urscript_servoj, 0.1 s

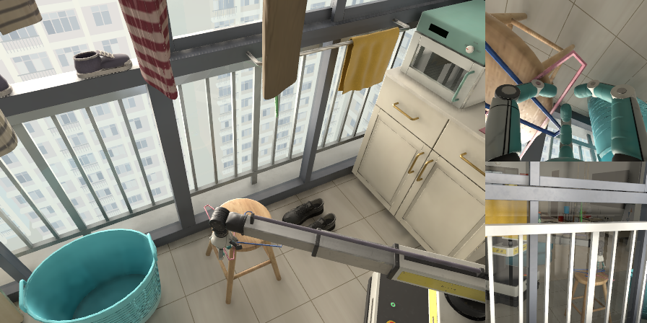R joints -4 247 248 0 -90 -41, 981 63 449, -1 0 -100, 71 71 -1, 31, tips 0 -24 132, 20 12 133, -21 12 133. Torso joints 215. Camera 640 721 1768, 24 -65 -72, -94 -35 0
servoj([-0.0679, 0.247, 0.248, -0.0020, -1.5769, -0.7158])
rq_move(199)
set_thumb([0.000, -0.024, 0.132])
set_index([0.020, 0.012, 0.133])
set_middle([-0.021, 0.012, 0.133])
set_torso([0.215])

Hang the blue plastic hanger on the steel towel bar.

rq_move(198)
set_index([0.021, 0.012, 0.133])
set_torso([0.221])
